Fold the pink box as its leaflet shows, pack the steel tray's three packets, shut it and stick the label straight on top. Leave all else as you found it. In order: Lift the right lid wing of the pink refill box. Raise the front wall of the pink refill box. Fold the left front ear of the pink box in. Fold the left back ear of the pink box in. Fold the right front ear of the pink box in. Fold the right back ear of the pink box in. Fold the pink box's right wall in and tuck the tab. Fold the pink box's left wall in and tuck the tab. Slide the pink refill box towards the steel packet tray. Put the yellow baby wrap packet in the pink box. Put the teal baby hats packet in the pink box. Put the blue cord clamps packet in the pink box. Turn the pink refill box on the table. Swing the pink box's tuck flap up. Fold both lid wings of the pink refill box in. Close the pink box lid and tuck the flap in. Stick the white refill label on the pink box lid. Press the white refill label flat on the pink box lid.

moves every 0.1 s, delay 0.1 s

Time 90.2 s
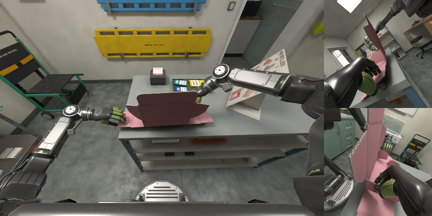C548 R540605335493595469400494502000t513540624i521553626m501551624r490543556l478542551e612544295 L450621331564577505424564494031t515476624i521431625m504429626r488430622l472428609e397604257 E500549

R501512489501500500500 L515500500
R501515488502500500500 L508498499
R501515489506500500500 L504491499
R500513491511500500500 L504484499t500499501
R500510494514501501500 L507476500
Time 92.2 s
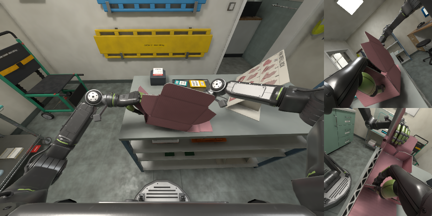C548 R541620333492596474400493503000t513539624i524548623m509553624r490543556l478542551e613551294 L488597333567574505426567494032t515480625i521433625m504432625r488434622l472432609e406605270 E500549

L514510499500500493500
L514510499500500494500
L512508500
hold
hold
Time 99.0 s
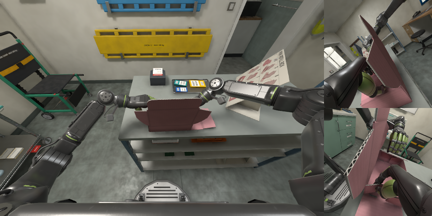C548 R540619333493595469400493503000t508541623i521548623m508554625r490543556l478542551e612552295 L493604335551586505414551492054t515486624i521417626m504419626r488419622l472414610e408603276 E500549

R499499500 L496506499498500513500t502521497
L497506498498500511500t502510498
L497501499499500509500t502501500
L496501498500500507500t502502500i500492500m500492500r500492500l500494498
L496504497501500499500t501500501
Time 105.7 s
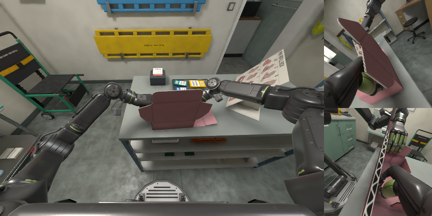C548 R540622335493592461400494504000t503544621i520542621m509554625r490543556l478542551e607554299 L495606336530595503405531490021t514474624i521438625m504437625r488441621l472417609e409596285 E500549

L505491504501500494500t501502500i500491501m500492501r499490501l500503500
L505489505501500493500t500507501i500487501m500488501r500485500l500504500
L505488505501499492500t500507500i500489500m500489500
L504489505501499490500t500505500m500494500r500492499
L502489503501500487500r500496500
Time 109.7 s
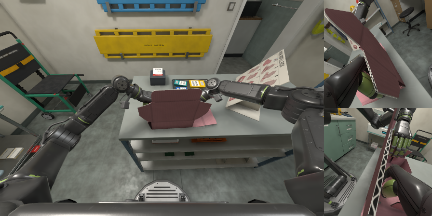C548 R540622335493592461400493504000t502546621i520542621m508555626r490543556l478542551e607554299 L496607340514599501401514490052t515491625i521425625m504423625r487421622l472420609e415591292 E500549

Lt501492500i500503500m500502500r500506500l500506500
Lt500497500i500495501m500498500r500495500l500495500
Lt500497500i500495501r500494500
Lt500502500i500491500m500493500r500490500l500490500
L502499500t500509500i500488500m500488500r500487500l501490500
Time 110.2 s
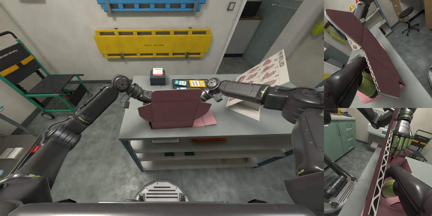C548 R540622335493592462400493504000t502546621i520542621m508555626r490543556l478542551e607554299 L496607340514599501401514490051t515488625i521422626m504422625r487422622l472420609e415591292 E500549

L503498501501500498500t500510500m500490500r500490500
L503497501501500497500t500509500
L504496501500500495500t500503500l500498499
L503495502500500493500t500499500
Rt516525489m497482490 L501495502501500491500t500497500l499497499
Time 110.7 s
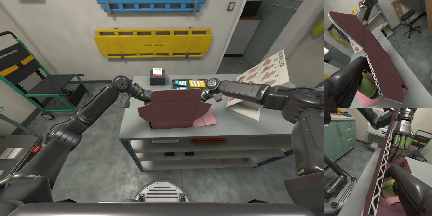C548 R540622335493592462400493504000t502546621i520542621m508555626r490543556l478542551e607554299 L498606341519598502402519490074t515500624i521411626m504411625r487411622l473411609e416591292 E500549

L498495500502500487500t500495500
L496495499502500483500
L495496499502500482500t500494500
L494496499502500481500t500493500
Ri499496498 L495496499501500481500
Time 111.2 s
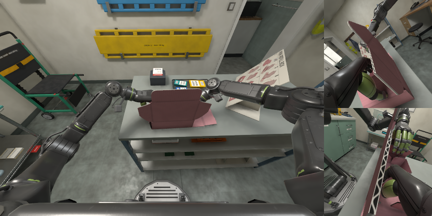C548 R540622335493592462400493504000t500545621i520540621m505555626r490543556l478542551e607554299 L498603341545589505411545491073t515499624i521411626m504411625r487410622l473410609e413598285 E500549

L495497499501500481500t500493500
Ri500495497 L496497499502500480500
Ri501493496 L496497498502501480500
L497497499501501481500
L498498499501500483500t501489500i500505500m500506500r500506500l500505500
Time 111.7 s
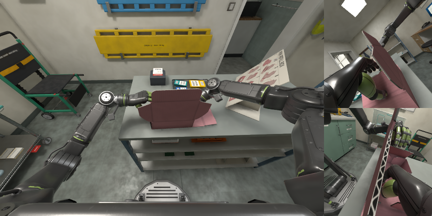C548 R540622335493592462400494504000t500545621i519541621m505555626r490543556l478542551e607554299 L496600341573568507432573493070t515496624i521411626m504411625r487410622l473410609e415608275 E500549

Ri500495498 L497500499501500487500t500485501i500511500m500512500r500512500l500511500
L497502498501500492500i500511500m500512500r500512500
L498504498501500496500t500489500i500511500m500512500r500512500l499506499
Ri500494496 L499505499t500491500i500512500m500512500r500512500l499509499
L499505499t500491500i500506500m500505500r500506500l500505500
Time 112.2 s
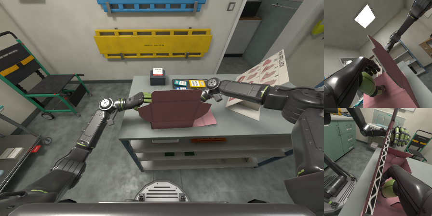C548 R540622335493592462400494504000t500545621i519541621m505555626r490543556l478542551e607554299 L494600341583555509445584495040t515481625i521425626m504426625r487426622l472422609e419613270 E500549

L498505499t500497500i500506500m500505500r500504500l500505500e498499500
Ri499498499m500482489 L498505499t500499500i500502500m500501500r500502500l500504500
L498506499t501495499i500506499m500503500
L498505498t501488497i500509498m500505499l500502500
L498504499499501501500t501486496i500509497m500506498
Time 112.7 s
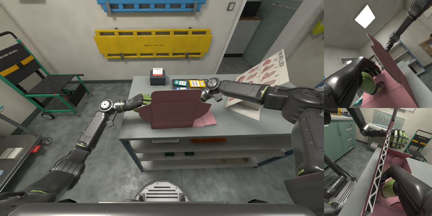C548 R540622335493592462400493504000t500545621i521540621m505555626r490543556l478542551e607554299 L493603341583555509446584495021t515470623i521435625m504433625r487433622l472431609e418614269 E500549

Ri499496498 L500502499499501504500t500505501i500497500m500499500
L502501499499500508500t499511503i500493502
L504501499499500513500t499513503
L505501500499500516500t499511503
L506502500499500518500t500511502
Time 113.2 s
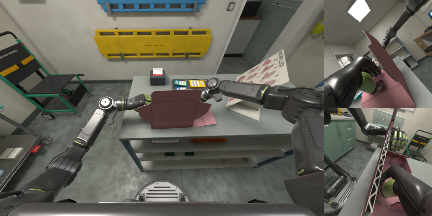C548 R540622335493592462400493504000t500545621i520540621m505555626r490543556l478542551e607554299 L494604341574566507434575494020t515468623i521433626m504433625r487433622l472431609e416611271 E500549

L506503500498500519500t499514502i500497500m500496500r500496500l500496500
L506503500498500520500t499515501
L505502500498500520500t499515501i500497500
L503502499499500519500t499514501
L501502499499500519500t500517500i500494499m500495500r500495500l500495500
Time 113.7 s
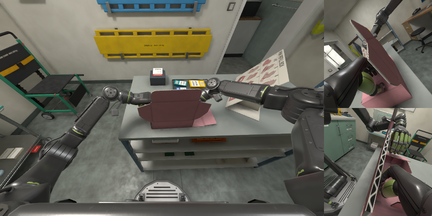C548 R540622335493592462400493504000t500545621i521540621m505555626r490543556l478542551e607554299 L496605341547588505412547491032t515477624i521430626m504429625r487429622l472427609e412601281 E500549

L501501499498500518500t500521499i500490499m500491500r500491500l500490500
L500501500498500515500t500518499i500489500l500492500
L499500500499500512500t500503500i500491500m500494500
L498500499500500510500t500492500m500496500
L498501499500500507500t500490500i500497500m500498500r500499500
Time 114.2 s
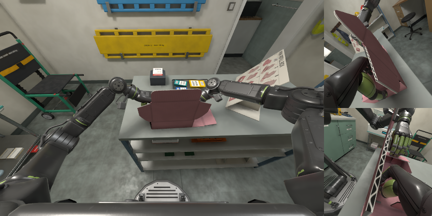C548 R540622335493592461400493504000t500545621i521540621m505555626r490543556l478542551e607554299 L495607341520598502403520490061t515495624i521418625m504420625r487420622l472418609e413593290 E500549

L498501499500500505500t500494500m500500501
L498501499500500503500i501500501
Li501502500m500502500
Li500503500
Ri499495497m499481489 Li499503500
Lt500506500i499495500m500494500r500493500l500493500
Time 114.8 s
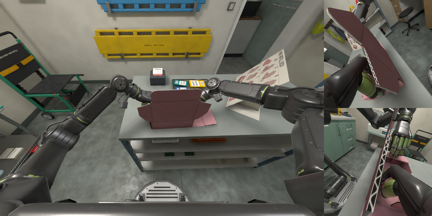C548 R540622335493592462400493504000t500545621i521540621m505555626r490543556l478542551e607554299 L494607340514599502401514490053t515487624i522418625m504420625r487420622l472418609e414591292 E500549

L498502499500500496500t500510500i500490500m500489500r500489500l500490499
R500502499 L497504499500500492500i500488500l500492498
Rm497482490 L496507499501500488500m500493500
R500501499 L495509499501500485500t500493500i500504500m500504500r500504500l500506501
R500500499 L495509499501500486500t500493500i500512500m500505500r500504500l500504500
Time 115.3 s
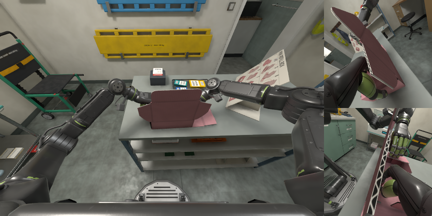C548 R540622335493592462400494504000t501546621i520541621m508555626r490543556l478542551e607554299 L494609340524597502404525490073t515496624i521406625m504410625r487409622l473410609e412594288 E500549

L498508499502500488500t500494500m500505500r500504500
L501507499501500491500t500497500i500505500m500505500r500504500l499498499
L504506499t500496500i500505500m500505500r500505500l499497498
L506505499500500502500t500496500m500505500r500505500l499497498e502498504
L506505499500500507500t500501500i500505500m500505500r500505500l499492498
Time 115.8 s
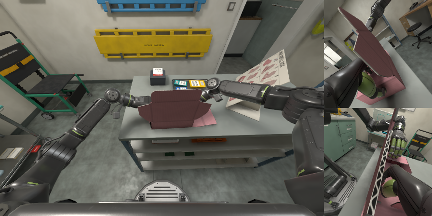C548 R540622335493592462400494504000t501546621i520541621m508555626r490543556l478542551e607553299 L494613340543590504410543491057t515489624i521418625m504415625r487416622l473418611e411601280 E500549

L504506499499500512500i500505500m500505500r500505500
L504508500498500515500m500505500r500505500
L502506500499500514500m500505500
L500504500499500510500t501492500i500503500m500501500r500504500
Rt517523490i499493496 L499502499500500506500t501491500
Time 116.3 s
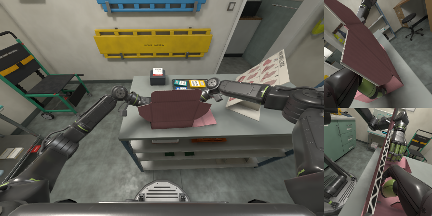C548 R540622335493592462400494504000t501547620i520542621m508555626r490543556l478542551e607553299 L496616340524597502403524491052t515490624i521424625m504421625r487423622l472410609e413596286 E500549

Lt501491500i500504500m500501500r500503500
L500500499i500505499m500503499r500503500
Li500506499m500504499
Ri498495498m496481489 Lt500493499r500502499
L500500499m500501500r500502499
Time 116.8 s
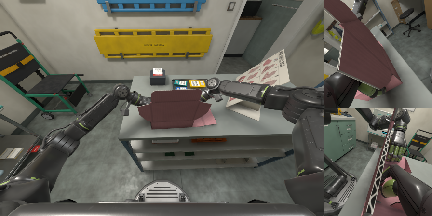C548 R540622335493592461400494504000t501547621i522540621m508555626r490543556l478542551e607553299 L495617340518598502402519490046t515486625i521426625m504423625r487427622l472410609e413595288 E500549

L500502500500500501500
Ri500491495m496484490 L499506501499500503500
L498510503499500504500
L498514504500500503500t500494500i500504500m500501501
Ri498494497m497482489 L498515503500500503500i500504500m500502501
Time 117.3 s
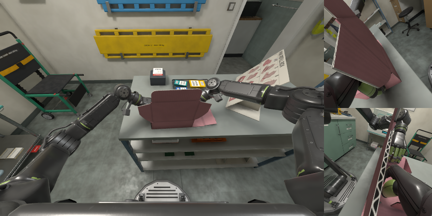C548 R540622335493592462400494504000t500546620i521540621m508554626r490543556l478542551e607553299 L495619341515599501402515490042t515483624i521428625m504424624r488429621l472410609e414595289 E500549

L498516501500500503500t499494500m500502500
L498515500500500503500t500493499i500505499m500503499
L498512500t500492499i499506499m500503499
L499508500500500501500t501491499i499506499m500503500
Lt500491498i500505499m500503500
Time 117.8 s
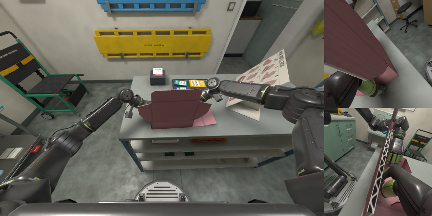C548 R540622335493592461400494504000t501547620i522540621m508554626r490543556l478542551e607553299 L494626342511599501401511490034t515479624i521432625m504428624r487429621l472410609e415596288 E500549

Rt519524490i498496497 Lt500490498i500505499m500503500r500501500
Lt500489498i500506499
Ri498494496 Lt500488498i500506499m500502500
L501502499500500499500t501487498i500506499m500502500r500501500
Rt518526488i500494497m497483490 L500502499501500496500t501485497i500507498m500503499l500501500
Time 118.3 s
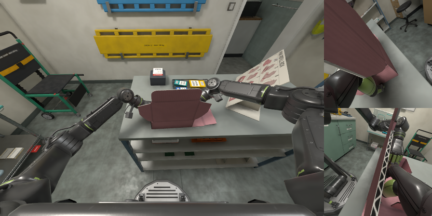C548 R540622335493592462400494504000t500547620i519541621m508554626r490543556l478542551e607554299 L493627342510600501401510490027t515476623i521436624m504432624r488430621l472410609e415596289 E500549

L500501498501500492500t501484496i499508498m500503499r500501500
L499501498501500490500t501483496i499509497m500503499r500501500
L498501498501500489500t501482496i499510498r500501500l500502500
L498501499501501488500i500511497m500503500r500502500
L498501498501501488500t502481495i500513496m500504499l500502501
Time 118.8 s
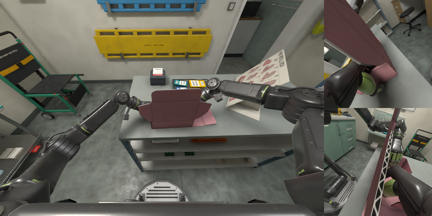C548 R540622335493592461400494504000t500547620i521540621m508555626r490543556l478542551e607554299 L493626342522598503403522490024t515473623i521435625m504434624r488431621l473411609e413599284 E500549

L499501498501500489500t502481494i500515495m500506498r500502500l500502500
L499501498501500490500t502480494i499516495m501507498r500502500l500501500
L500501499500500493500t502479493i499517494r500503499
L501501499500500496500m500508497r500504499l500501500
Lt503478493i499517494m500508497
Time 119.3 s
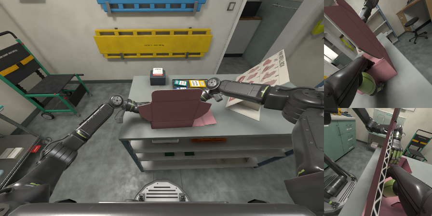C548 R540622335493592461400494504000t500548620i521540621m508555626r490543556l478542551e607554299 L492626342537593504408537491021t515471623i521436625m504434625r487433621l473414609e412602279 E500549

hold
Lt503477492i499516494r500503500l500501500
hold
Lt503476491r500503499
hold
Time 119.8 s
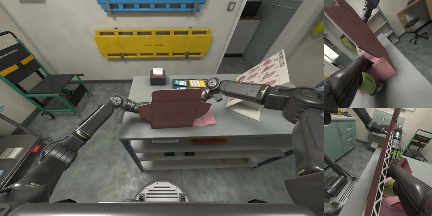C548 R540622335493592461400494504000t500548620i521540621m508555626r490543556l478542551e608554299 L492626342538592504408538491016t515469622i520439625m504437624r487436621l473416609e411602279 E500549

hold
L503500498500500497500
L502500498500500495500
L502500498501500492500
L502500499501501490500
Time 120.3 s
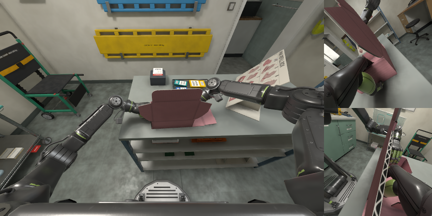C548 R540622335493592461400494504000t500548620i521540621m508555626r490543556l478542551e608554299 L491626342540591504409541491015t514468622i520439625m504438624r487436621l473416609e411603278 E500549

L502499498501501490500
L502500499501500490500
L502500499501500491500
R499501499 L503500499501500493500
L503501499500500494500
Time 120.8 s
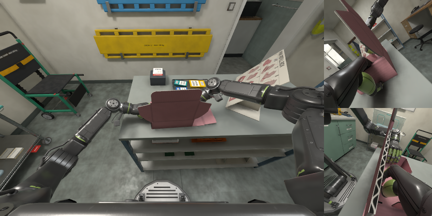C548 R540621335493592462400494504000t500548620i521540621m508555626r490543556l478542551e607553299 L491625342551586505415551492015t514470622i520440624m504439623r487437620l473416609e412606275 E500549

hold
hold
L503501499500500498500t505475492i500512496l500501500
L503501499500500501500
L503501499499500505500
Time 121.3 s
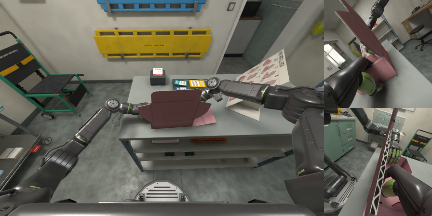C548 R540621335493592462400494504000t500548620i521540621m508555626r490543556l478542551e607553299 L491625342551586506414551491015t514470622i520441624m504439623r487437620l473416609e412606275 E500549

L503502499499500508500
L503502498499500510500t504477492m500504498l500502500
L503502498499500512500
L503502499499501513500
L503502499499501513500t504476491i499517494m500508498r501502500l500502500
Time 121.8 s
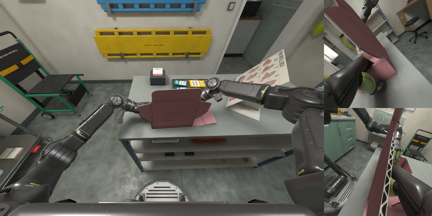C548 R540622335493592461400494504000t500548620i521539621m508555626r490543556l478542551e607554299 L491626342534594504407534490014t515468623i521440624m504438623r487437620l473418609e411601280 E500549

L502502499499500514500e503487515
L502503498499500514500
L501505499499500513500t504474490r500501500l500502500
L500506499498500512500
L500506499499500511500
